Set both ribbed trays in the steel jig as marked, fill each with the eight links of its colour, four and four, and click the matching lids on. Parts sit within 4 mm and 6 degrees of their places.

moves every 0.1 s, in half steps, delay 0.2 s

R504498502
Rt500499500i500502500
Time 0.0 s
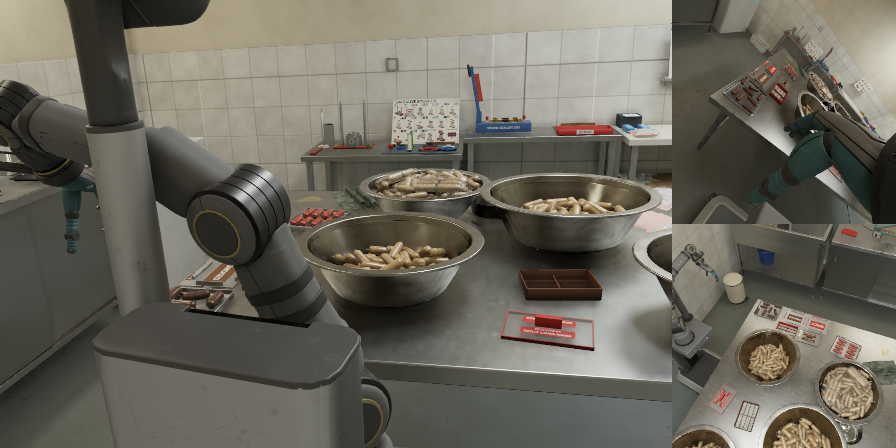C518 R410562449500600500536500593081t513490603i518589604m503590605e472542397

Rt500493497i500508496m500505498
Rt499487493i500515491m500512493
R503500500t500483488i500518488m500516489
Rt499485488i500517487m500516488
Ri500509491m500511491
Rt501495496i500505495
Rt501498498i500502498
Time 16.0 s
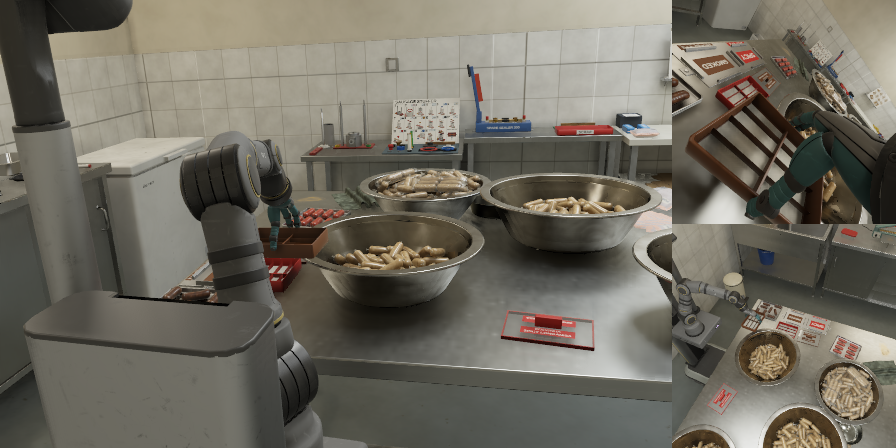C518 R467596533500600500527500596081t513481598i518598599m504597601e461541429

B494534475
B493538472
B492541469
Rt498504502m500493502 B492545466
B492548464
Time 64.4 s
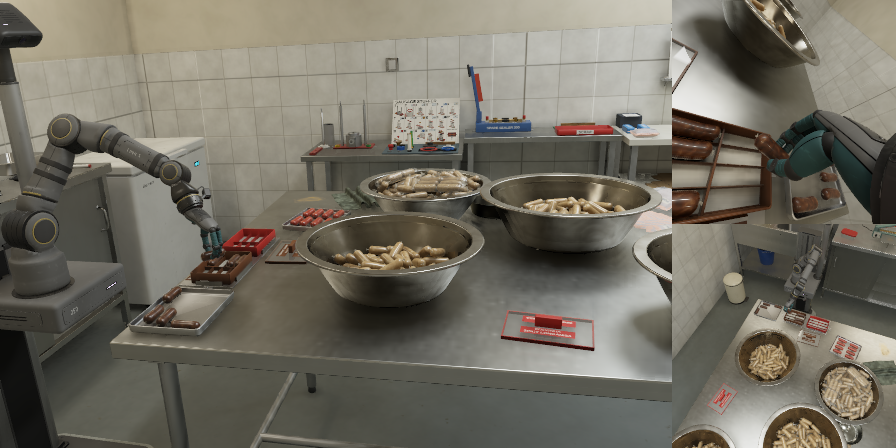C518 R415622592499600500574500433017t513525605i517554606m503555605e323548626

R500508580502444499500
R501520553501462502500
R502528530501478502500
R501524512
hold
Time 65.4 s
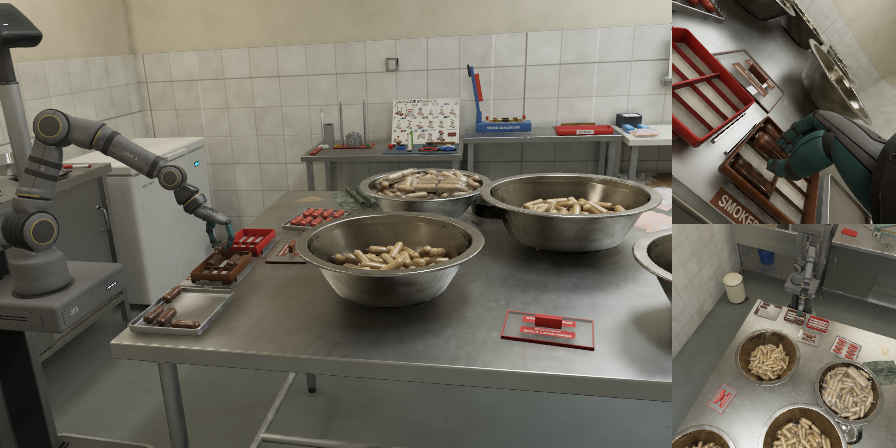C518 R416626614500600500598500478017t513525605i517554606m503555605e320543618

R500526497
R500530497
R500528497t499506499i500496499m500498500
R500516497t500502500i500499500m500499500
Rt500499500i500501500m500501500
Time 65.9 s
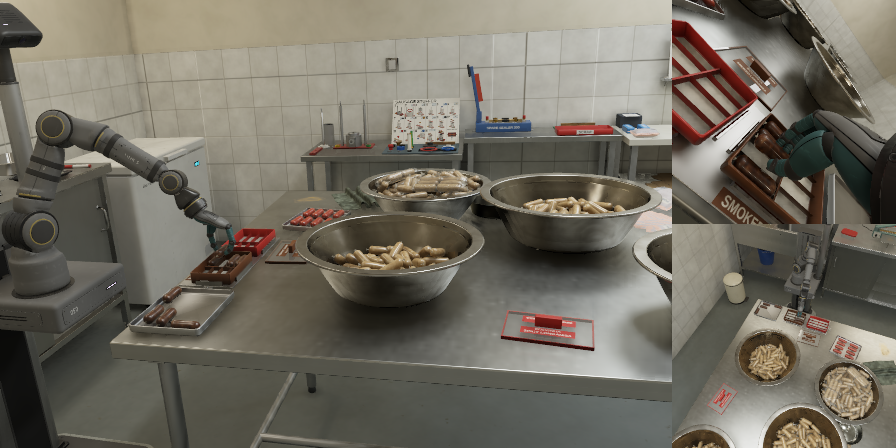C518 R416629613500600500598500478017t513525605i517554606m503555605e321544619

Rt501499500i500502500
R499500498t500498500i500502500m500502500
Rt500498500i500503500m500503500
Rt500497500i500503500
hold
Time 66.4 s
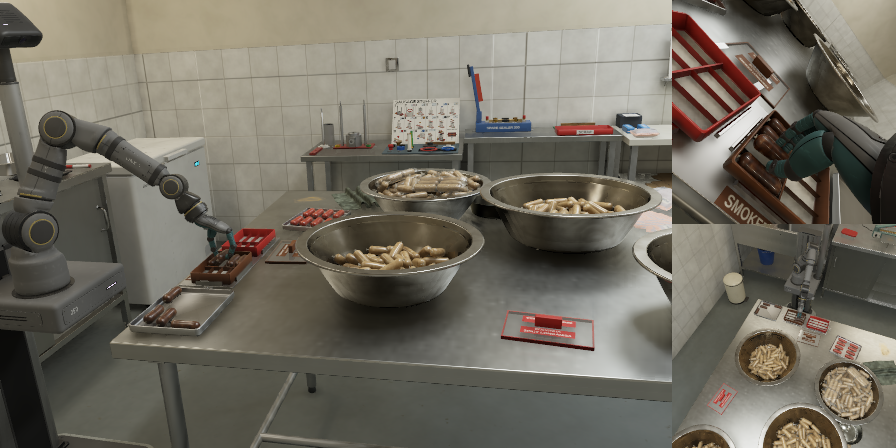C518 R416632613500600500598500478021t512523605i517556606m503556606e322545619

hold
hold
Rt500498500
hold
hold
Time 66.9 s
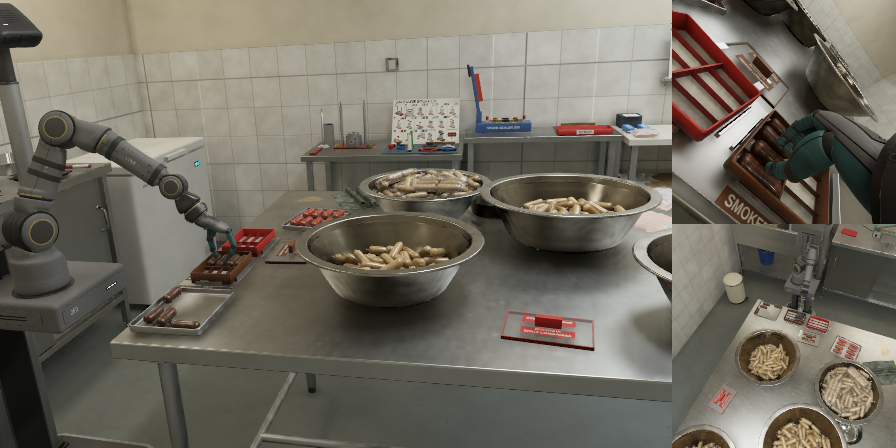C518 R416632613500600500598500478026t512521605i517559606m503559606e322545619

R500474497t501498500
R496450488
R482442449t500500499
R464456406t500501500i500499500
R451472371500500500500t500502500
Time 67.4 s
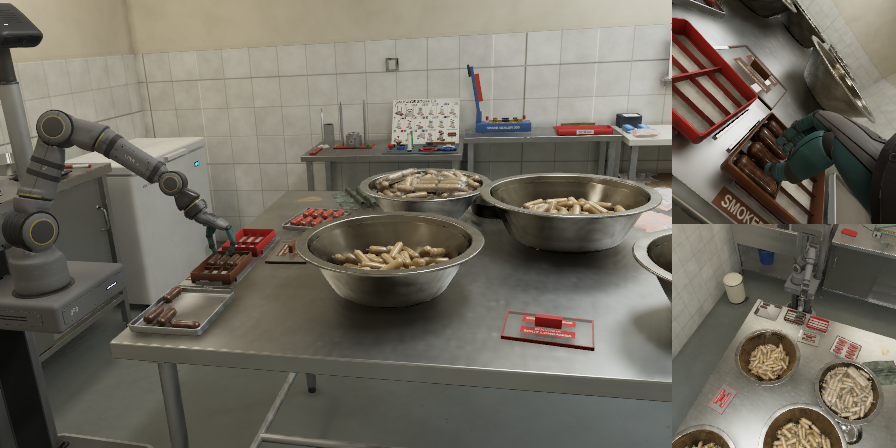C518 R416628613500600500598500478028t513519605i517559606m503559606e320544618

R446484357
R443490352
R444494354
R449500367
R455510387e485500471
